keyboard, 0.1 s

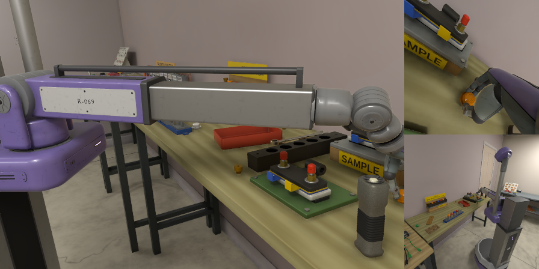R 405 364 662, 0 100 0, 97 0 25, 23, tips 15 28 121, 24 65 122, 6 66 123, -8 31 76, -18 31 67. Base. Camera 387, -2 29 96, 100 8 0

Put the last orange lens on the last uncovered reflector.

> a2 r12 x15 ring 0 0 -2 little 0 0 -2
